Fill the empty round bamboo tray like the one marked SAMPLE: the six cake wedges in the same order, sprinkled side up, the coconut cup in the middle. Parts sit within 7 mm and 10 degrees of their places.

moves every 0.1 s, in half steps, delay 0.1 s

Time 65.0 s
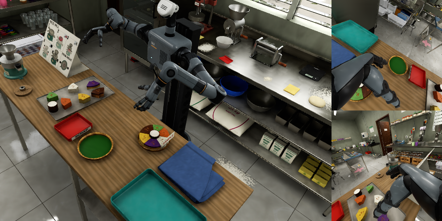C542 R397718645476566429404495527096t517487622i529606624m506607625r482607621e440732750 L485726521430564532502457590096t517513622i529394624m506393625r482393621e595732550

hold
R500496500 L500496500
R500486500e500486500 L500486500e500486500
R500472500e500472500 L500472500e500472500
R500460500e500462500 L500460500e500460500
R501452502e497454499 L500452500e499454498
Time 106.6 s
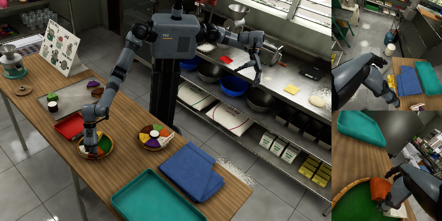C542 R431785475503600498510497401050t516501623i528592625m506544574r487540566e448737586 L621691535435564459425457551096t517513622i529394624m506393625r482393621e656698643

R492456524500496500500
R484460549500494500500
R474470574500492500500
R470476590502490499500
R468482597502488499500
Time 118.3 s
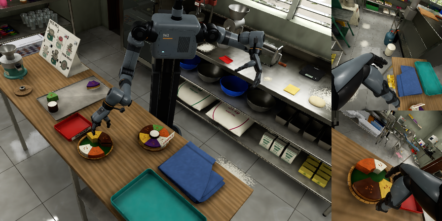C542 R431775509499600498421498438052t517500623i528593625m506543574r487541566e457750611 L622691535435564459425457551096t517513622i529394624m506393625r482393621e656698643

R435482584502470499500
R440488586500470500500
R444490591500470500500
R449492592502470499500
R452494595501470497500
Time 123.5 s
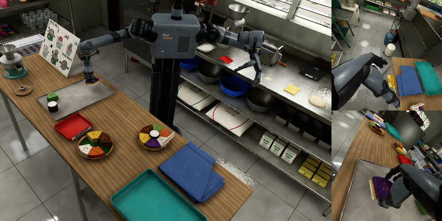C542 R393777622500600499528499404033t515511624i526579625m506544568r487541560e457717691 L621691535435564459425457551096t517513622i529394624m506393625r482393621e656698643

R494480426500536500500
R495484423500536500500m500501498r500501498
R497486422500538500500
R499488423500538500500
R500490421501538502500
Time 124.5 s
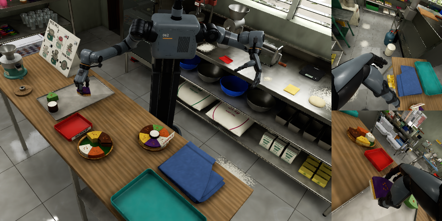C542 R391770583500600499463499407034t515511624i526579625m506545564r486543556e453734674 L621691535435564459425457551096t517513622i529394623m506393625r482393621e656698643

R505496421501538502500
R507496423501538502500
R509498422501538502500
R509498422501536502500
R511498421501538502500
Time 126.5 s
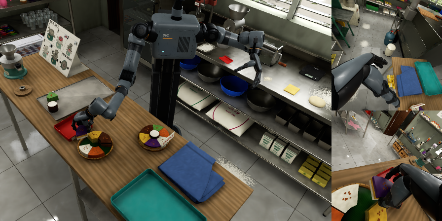C542 R410774500499600500403500526034t516511623i526579625m506545563r486543556e463737579 L621691535435564459425457551096t517513622i529394624m506393625r482393621e656698643

R507510485498510501500
R502504495498504501500
hold
hold
hold
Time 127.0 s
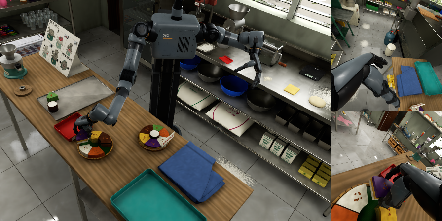C542 R412776496499600500406499534034t516511623i526579625m506545563r486543556e464732573 L621691535435564459425457551096t517513622i529394624m506393625r482393621e656698643

R502510499499502498500
R501520497499504498500
R503526497t504515499
R506524498
R508520499
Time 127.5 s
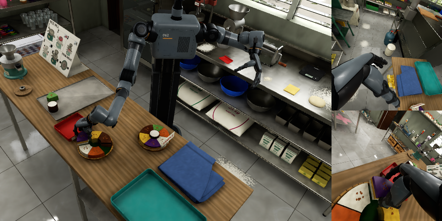C542 R413780495500600499407500536034t516511623i526579625m506545563r486543556e464731573 L621691535435564459425457551096t517513622i529394624m506393625r482393621e656698643

R508514499
R506512500
R503512501
R500514500
R498516501t501515499
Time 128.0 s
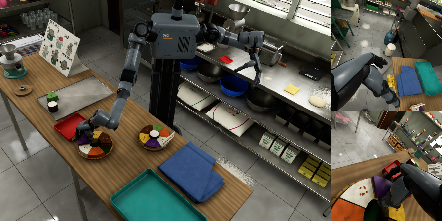C542 R414785495500600499407500536034t518511624i526579625m506545563r486543556e465731572 L621691535435564459425457551096t517513622i529394623m506393625r482393621e656698643

R498512501
R498510501
hold
hold
hold
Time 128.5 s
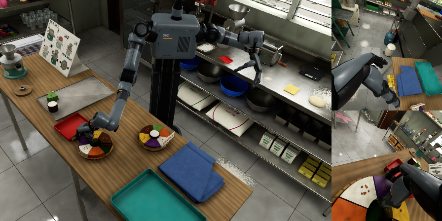C542 R414788495500600499407500536034t516511624i526579625m506545563r486543556e465731572 L621691535435564459425457551096t517513622i529394624m506393625r482393621e656698643

R500500500t502511499i499489499
Rt501504500i500496500
Rt500499500i500501500
Rt500498500i500501500
Rt500498500i500502500
Rt500498500i500502500
Rt500495500i500506500m500500502r500499502
Rt500497500m500500506r500499505
Ri500503500m500500507r500497506
Rt501500500m500500506r500498506
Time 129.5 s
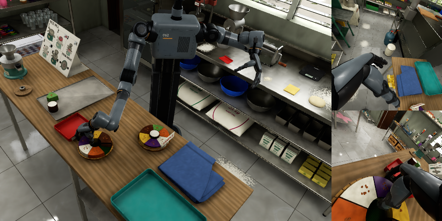C542 R414788495500600499407500536043t516506624i527586625m506544567r487541559e465731572 L621691535435564459425457551096t517513622i529394624m506393625r482393621e656698643

Rt501496500i501504500m500500505r500499505
R500490500t501494500i501506500m500499504r500500504
R501478502m500500503
R501466502m500500502
R497458503
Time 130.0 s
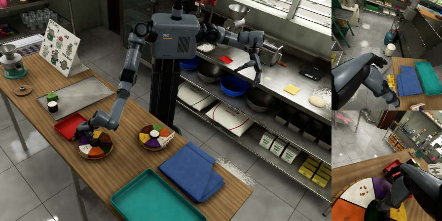C542 R414785495500600499407500536051t517500624i528592625m506544574r487540566e465731572 L621691535435564459425457551096t517513622i529394623m506393625r482393621e656698643

R479456512500492500500
R455462528500480500500
R433470544502472499500
R420476553500470500500e453534562
R417482559500468500500
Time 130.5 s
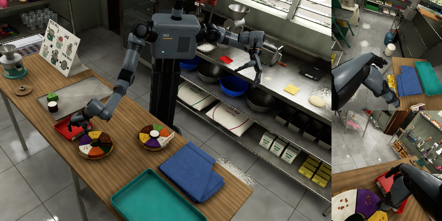C542 R403775502500600499402500521052t517500624i528592625m506544575r487540566e460737580 L622691535435564459425457551096t517513622i529394624m506393625r482393621e656698643

R419486562500468500500
R420490566500468500500
R421490568500466500500
R424492571500466500500
R427494572500468500500
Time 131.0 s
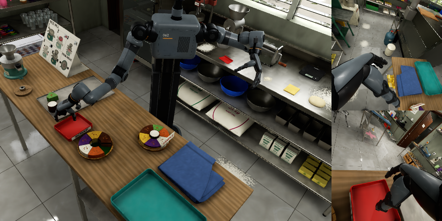C542 R382772518500600499400500492052t517500624i528592625m506544575r487540566e448744599 L621691535435564459425457551096t517513622i529394624m506393625r482393621e656698643

R428496576500468500500
R429496578500468500500
R434500580500468500500e466494575
R434500582500468500500
R438502585500468500500
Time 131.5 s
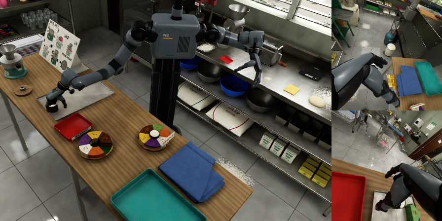C542 R361771541500600499409500459052t517500624i528592625m506544575r487540566e439744618 L621691535435564459425457551096t517513622i529394623m506393625r482393621e656698643

R442502586500468500500
R444506589500466500500
R444506591500466500500
R449510592499468498500
R452514590497468499500
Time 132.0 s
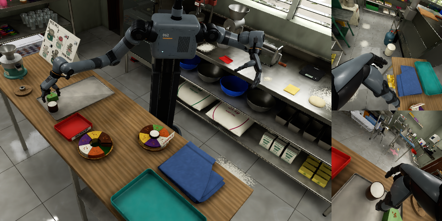C542 R345772565500600499426499433052t517500624i528592625m506544575r487540566e431739637 L621691535435564459425457551096t517513622i529394624m506393625r482393621e656698643

R460516581498472501500
R468516569500476500500
R476516551500482500500
R487514533500488500500
R493508515
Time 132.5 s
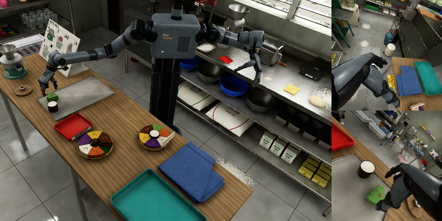C542 R336776584500600498443499418052t517500624i528592625m506544575r487540566e426732647 L621691535435564459425457551096t517513622i529394624m506393625r482393621e656698643

R498502505500498500500
hold
hold
R502518499
R502536499
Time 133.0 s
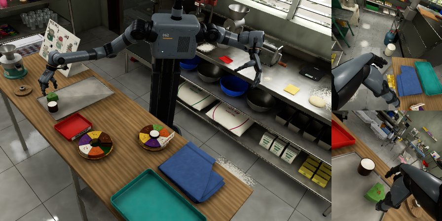C542 R335777585500600498444498417052t517500624i528592625m506544575r487540566e426731648 L621691535435564459425457551096t517513622i529394624m506393625r482393621e656698643

R500542500
R500538500t500502500i500498500
R500530500t500504500i500496500
R500520500t500504500
R500510500501500502500t500504500i500496500
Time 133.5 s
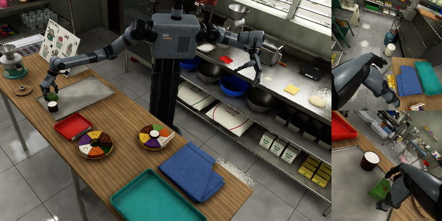C542 R336787585500600498444499417048t517503624i527590625m506544575r487540566e427733645 L621691535435564459425457551096t517513622i529394624m506393625r482393621e656698643

Rt500504500i500496500
Rt500504500i500496500
Rt500503500i500496500
Rt500503500i500496500
Ri500496500
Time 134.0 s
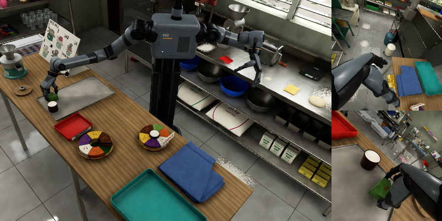C542 R336788585500600499444499417040t517508624i527584625m506544575r487540566e427734645 L621691535435564459425457551096t517513622i529394623m506393625r482393621e656698643

Rt500502500i500495500
Rt500502500i500495500
Rt499503500i500500499
Rt500501500i500498500
Rt500506500i499492499m500500498r500501499
Rt501511499i499486498m500500497r500500497
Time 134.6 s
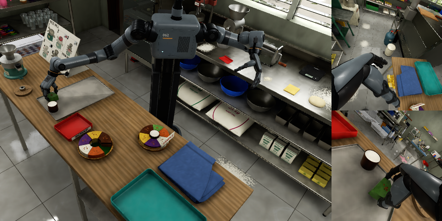C542 R336788585500600499444499417036t517510624i527581625m506544575r487540566e427734645 L621691535435564459425457551096t517513622i529394624m506393625r482393621e656698643

Rt501513499i499486498
Rt501515499i499485498m500500497r500500497
R500496500t502516499m500500497r500500497
R500488500m500500497r500500497
R500474500m500500497r500500497
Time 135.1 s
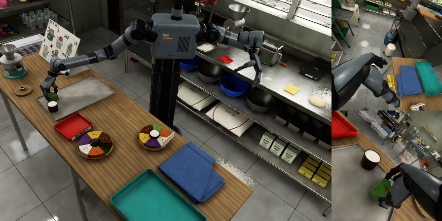C542 R336788585500600499444499417034t516510624i526578625m506544571r487540563e427734645 L621691535435564459425457551096t517513622i529394624m506393625r482393621e656698643

R500458500
R503444497500502500500m500500497r500501497
R510442481500508500500
R518444463500516500500m500500497
R531452439500524500500r500501499
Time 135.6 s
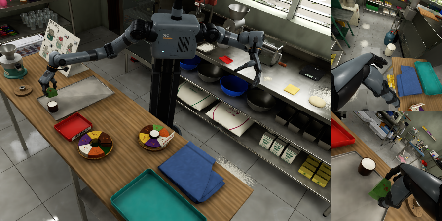C542 R336778584499600499443499418034t516511624i526578625m506544567r487541558e427732648 L621691535435564459425457551096t517513622i529394624m506393625r482393621e656698643

R541460421500528500500
R548470412500528500500
R552476410500528500500t503515498m500501499r500501499
R555482411500528500500
R556488415500528500500
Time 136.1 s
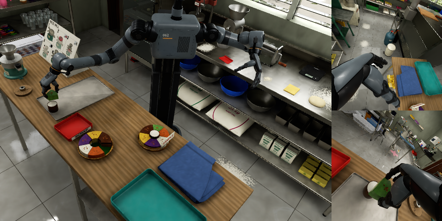C542 R348767563499600499424499435034t516511624i526578625m506544564r487542557e430738639 L621691535435564459425457551096t517513622i529394624m506393625r482393621e656698643

R560490416500528500500
R563492417500528500500
R566496420500528500500
R567498422500528500500
R570498425500528500500
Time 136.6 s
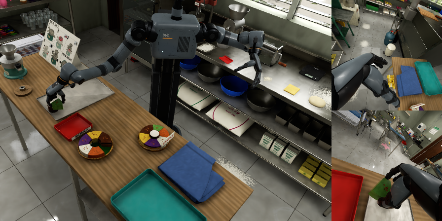C542 R362765542499600499410499456034t517511623i526578625m506545563r486543556e436743622 L621691535435564459425457551096t517513622i529394623m506393625r482393621e656698643

R573502426500528500500
R575502427500528500500
R577504433502526499500
R580506434500526500500
R581506438500528500500
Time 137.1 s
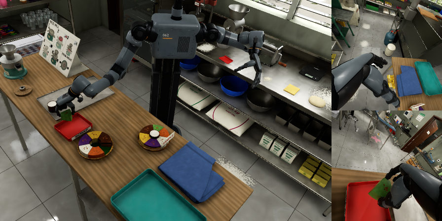C542 R384765520500600499401499484034t517511623i526578625m506545563r486543556e445744603 L621691535435564459425457551096t517513622i529394624m506393625r482393621e656698643

R582506440500528500500
R585508441500528500500
R585510447500528500500
R587512448500528500500
R589514452499528498500
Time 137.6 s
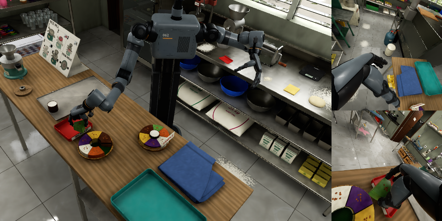C542 R408768504499600500401499511034t517511623i526578625m506545563r486543556e457740586 L621691535435564459425457551096t517513622i529394623m506393625r482393621e656698643

R591514453499528498500
R592516455500528500500
R592518460500528500500
R579518466500524500500
R569518472498520501500
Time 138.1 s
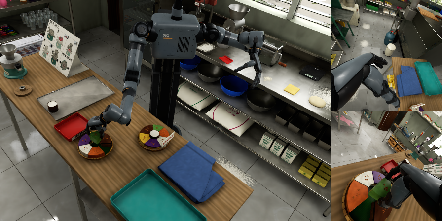C542 R433772491500600500407500537034t517511623i526578625m506545563r486543556e472730571 L621691535435564459425457551096t517513622i529394624m506393625r482393621e656698643

R551516481497514499500
R533512490499510498500
R516506496
hold
R500500500
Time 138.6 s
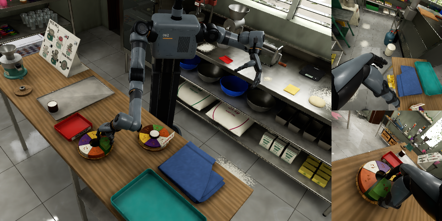C542 R445776486500600500412500548034t517511623i526578625m506545563r486543556e478722563 L621691535435564459425457551096t517513622i529394624m506393625r482393621e656698643

hold
R498500501500502500500
R496510500
R493522498501502497500t503515499
R493526498501502497500
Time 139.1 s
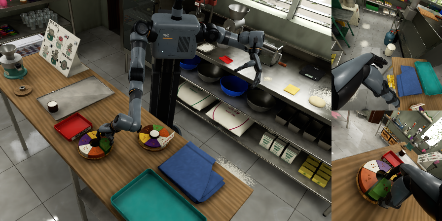C542 R445778486500600500413500549034t517511623i526578625m506545563r486543556e478721563 L621691535435564459425457551096t517513622i529394624m506393625r482393621e656698643

R492524501
R493520503
R493514503
R496512501
R498514501
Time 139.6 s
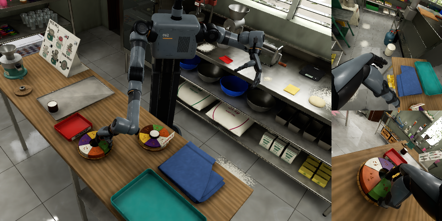C542 R443784487501600500413501550034t517511623i526578625m506545563r486543556e477719561 L621691535435564459425457551096t517513622i529394624m506393625r482393621e656698643

R500514500
R502516499
R502514499
R501510502
hold
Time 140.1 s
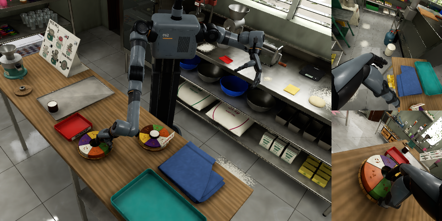C542 R443788486501600500413501549035t517511623i526578625m506545563r486543556e477716560 L621691535435564459425457551096t517513622i529394623m506393625r482393621e656698643

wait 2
R500500500t502512499i499489498
Rt501504500i500496500
R500500500t500499500i500501500
Rt500499500i500501500
Rt500498500i500502500
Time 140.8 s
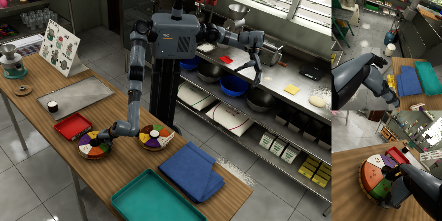C542 R443788487501600500413501549036t517510624i526579625m506545563r486543556e477716559 L621691535435564459425457551096t517513622i529394624m506393625r482393621e656698643

Rt500498500i500502500
Rt500495500i501507500m500500502r500499502
Rt500496500i501506500m500499505r500499505
Rt500499500m500498507r500498507
Ri500501500m500499508r500498506
R500498500t499498500i500503500m500500506r500499505
R500490500t500494500i501506500r500500504
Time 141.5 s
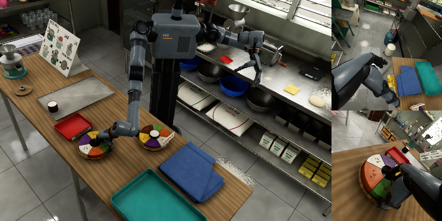C542 R443789487501600500413501549043t517505624i527587625m506543571r487540563e477716559 L621691535435564459425457551096t517513622i529394623m506393625r482393621e656698643

R502480499m500500502
R502466499m500500501
R497456503502498499500
R481458507504490499500
R462466512507482497500
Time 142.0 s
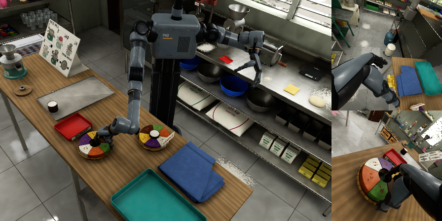C542 R443782487501600501413501549052t517500624i528593625m506544574r487540567e477720562 L621691535435564459425457551096t517513622i529394624m506393625r482393621e656698643

R441470520510474498500
R431474526512468498500
R426480530512466498500
R426482530513466500500
R426484532513466500500
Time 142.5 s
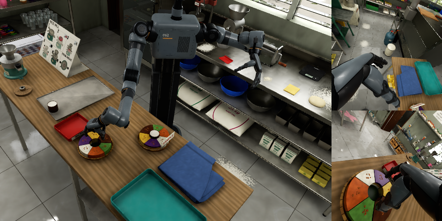C542 R427774492502599510403500525052t517500624i528593625m506544575r487540567e468729570 L621691535435564459425457551096t517513622i529394624m506393625r482393621e656698643

R428486535513466500500e449526540
R429488537511466502500e448524545
R429490539511466502500
R430490541511466502500
R432492542512466504500
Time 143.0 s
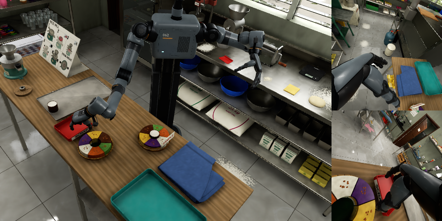C542 R407770502496598521400498493052t517500624i528593625m506544575r487540567e455736581 L621691535435564459425457551096t517513622i529394624m506393625r482393621e656698643

R433492544510468505500
R434494546510468505500
R436494547510466505500
R436496552511466507500
R439496553509466507500
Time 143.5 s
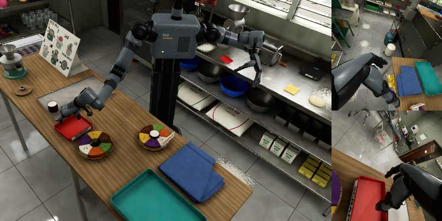C542 R388768515484595528408496461052t517500624i528593625m506544575r487540567e444740596 L621691535435564459425457551096t517513622i529394624m506393625r482393621e656698643

R439496555509466507500
R440498556507468508500
R442500558507468508500
R445500559507466508500e467492585
R446502563505466509500e469486588
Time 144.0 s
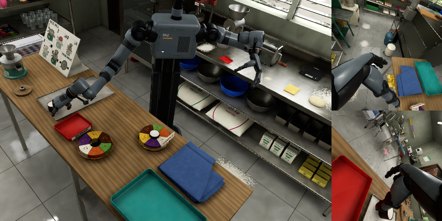C542 R371767530468590528425494434052t517500624i528593625m506544575r487540567e435741616 L621691535435564459425457551096t517513622i529394624m506393625r482393621e656698643

R445504565505466509500
R450506566503466509500
R450508566504468511500
R452510567504468511500
R459512562502470510500
